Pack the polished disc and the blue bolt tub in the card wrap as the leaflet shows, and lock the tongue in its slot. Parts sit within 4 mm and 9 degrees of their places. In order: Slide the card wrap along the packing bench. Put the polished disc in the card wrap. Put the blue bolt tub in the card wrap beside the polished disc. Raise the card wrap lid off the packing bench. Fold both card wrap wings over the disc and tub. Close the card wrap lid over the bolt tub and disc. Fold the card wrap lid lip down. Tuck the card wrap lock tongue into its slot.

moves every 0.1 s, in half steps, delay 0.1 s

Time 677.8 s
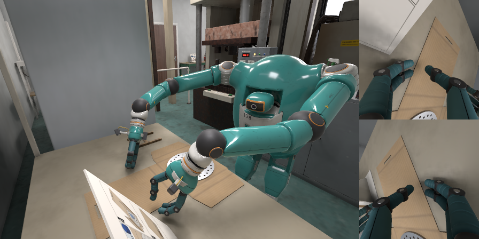C522 R451607392484580443482555582022t500480645i512519646m488519647e488554494 L484607346441580504429445543022t500521645i512481647m488481647e590560367

R510512487 L490514513
R514508486 L488504519
R512506484 L488504516
R514506483m500504501 L488502516
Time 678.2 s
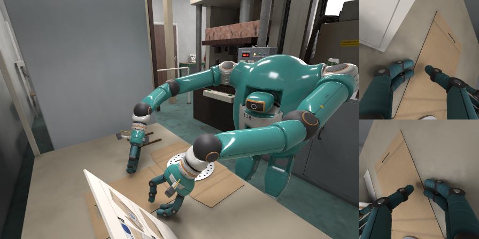C522 R452609390484580443482555582021t500480645i512519646m488517646e489555492 L482610349441580503429445544022t500521645i512481647m488482646e588560370

R515508484m500502501 L489504514m500500501
Rm500500501
R513512490
Rm500497501 Lm500503501
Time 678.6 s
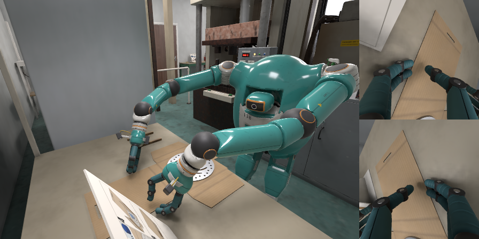C522 R453608389483581443481554582023t500480645i512519646m488522646e489554491 L482610349441581503428446544024t500521645i512481647m488478647e587559371

L492506511m500504500
R513506490496498499500m500496502 L493502510502500504500
R514500491490498502500 L495494511500500508500m500505500
R514490494486498506500m500495501 L497482511498502517500
R517478497482498510500 L502470513496502521500m500507499e546544469
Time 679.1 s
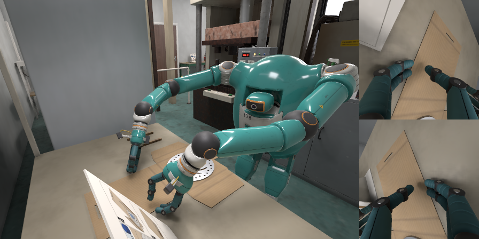C522 R453607389482579442480555581024t500480645i512519646m488523648e489555493 L482609349440580502429445545024t500521645i512481647m488477647e589561369

R520464502476496513500m500492498 L509458514493504527500m500511498
R524454509473494513500m500489497 L514450517494506530500m500513497
R530450512478488512500m500488496 L522446521493510527500m500515496
R536450515480484512500m500487496 L526446525492516523500m500516495
